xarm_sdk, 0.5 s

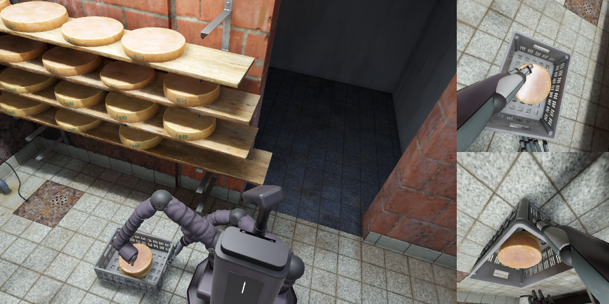R 140 551 215, -21 97 -16, -24 -21 -95, 39, tips 61 118 84, 28 165 102, 5 177 108, -19 162 111, -41 136 96. L 43 628 311, 80 -21 -56, 36 -59 73, 32, tips 61 -118 83, 27 -159 110, 5 -170 117, -18 -161 110, -41 -136 96. Camera -741 -2 1966, 72 17 -68, 30 -95 8
right.set_servo_cartesian([139.7, 551.3, 214.7, -99.6, 16.2, 9.3])
right.set_gripper_position(287)
right.move_thumb(61.4, 117.7, 84.1)
right.move_index(28.3, 165.1, 102.3)
right.move_middle(4.5, 177.4, 107.6)
right.move_ring(-18.6, 161.8, 110.9)
right.move_little(-41.5, 136.3, 96.2)
left.set_servo_cartesian([43.3, 627.9, 311.4, 127.6, -23.5, 58.6])
left.set_gripper_position(236)
left.move_thumb(61.0, -118.0, 83.1)
left.move_index(27.2, -159.3, 109.7)
left.move_middle(4.6, -170.1, 116.7)
left.move_ring(-18.1, -161.3, 110.4)
left.move_little(-41.4, -136.2, 96.1)

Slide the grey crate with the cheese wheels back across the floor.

right.set_servo_cartesian([123.2, 601.3, 219.4, -88.7, 16.7, 9.1])
right.set_gripper_position(131)
right.move_thumb(61.4, 118.7, 83.1)
right.move_index(24.8, 150.1, 119.4)
right.move_middle(4.2, 162.4, 125.7)
right.move_ring(-18.6, 160.8, 110.9)
right.move_little(-41.5, 135.9, 95.7)
left.set_servo_cartesian([43.2, 628.3, 311.4, 127.6, -23.5, 58.6])
left.set_gripper_position(237)
left.move_thumb(60.9, -118.3, 82.8)
left.move_index(27.3, -158.8, 110.0)
left.move_middle(4.7, -169.5, 117.0)
left.move_ring(-18.1, -161.6, 110.2)
